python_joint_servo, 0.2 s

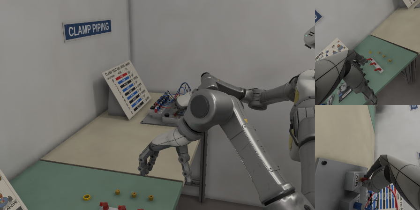R joints 39 49 -23 106 -140 63 150, 706 -227 926, 63 -35 -70, 53 85 4, 0, tips 17 40 134, 18 62 135, 7 49 68, -11 46 60. L joints -12 70 48 135 81 -97 27, 403 529 1052, 0 0 -100, -100 0 0, 104, tips 9 10 133, 25 -112 135, 7 -113 135, -11 -113 131. Torso joints 649. Base. Camera 120 1146 1469, 43 -85 -32, -89 -45 -1
right.servo_j([0.688, 0.856, -0.397, 1.846, -2.438, 1.095, 2.614])
right.gripper.move(0.000)
right.move_thumb(0.017, 0.040, 0.134)
right.move_index(0.018, 0.062, 0.135)
right.move_middle(0.007, 0.049, 0.068)
right.move_ring(-0.011, 0.046, 0.060)
left.servo_j([-0.204, 1.219, 0.832, 2.354, 1.414, -1.686, 0.469])
left.gripper.move(0.104)
left.move_thumb(0.009, 0.010, 0.133)
left.move_index(0.025, -0.112, 0.135)
left.move_middle(0.007, -0.113, 0.135)
left.move_ring(-0.011, -0.113, 0.131)
torso.move(0.649)
base.move(0.000, 0.000, 0.000)

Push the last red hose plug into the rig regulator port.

right.servo_j([0.673, 0.850, -0.402, 1.835, -2.448, 1.077, 2.607])
right.move_thumb(0.021, 0.074, 0.117)
right.move_index(0.024, 0.029, 0.116)
right.move_middle(0.007, 0.049, 0.067)
right.move_ring(-0.011, 0.045, 0.061)
left.servo_j([-0.202, 1.221, 0.829, 2.353, 1.414, -1.685, 0.470])
